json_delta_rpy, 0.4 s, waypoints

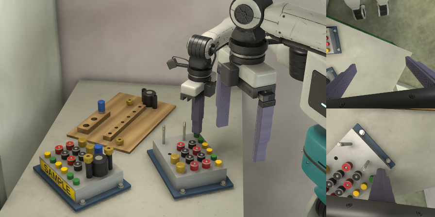R 289 -396 83, 0 -1 -100, -83 -56 0, 0. L 437 57 343, 0 0 -100, 0 100 0, 128. Base. Camera 946 826 894, -36 -80 -47, -91 40 1

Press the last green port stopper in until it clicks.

{"right": {"position": {"x": 0.0, "y": 0.0, "z": -12.0}, "rotation": {"roll": 0.2, "pitch": -0.4, "yaw": 0.6}}, "left": {"position": {"x": -0.1, "y": 0.2, "z": -1.0}}}
